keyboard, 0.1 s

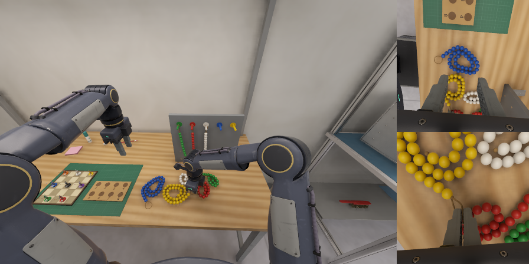R -16 626 362, 0 100 1, 31 -1 95, 2. L -299 377 400, 0 100 0, 4 0 100, 40. Base. Camera 671, 0 59 81, 100 0 0

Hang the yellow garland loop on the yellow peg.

R> d7 r26 w2 i1 q1 x2
